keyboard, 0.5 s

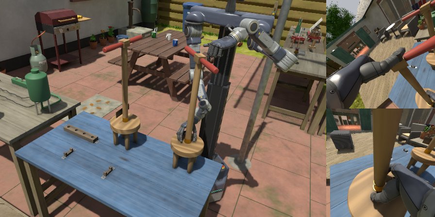R 208 903 1179, 4 84 -54, -98 -7 -18, 65, tips 21 10 125, 23 91 126, 8 90 124, -10 41 65, -21 40 59. L 254 389 1127, -28 95 -12, 86 31 41, 0, tips 108 -46 67, 21 -53 125, 5 -40 64, -10 -38 59, -21 -38 55. Base. Camera 1827, 3 51 86, 100 -7 0

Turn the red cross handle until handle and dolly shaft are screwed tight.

R> a1 z8 L> a87 f1 w50
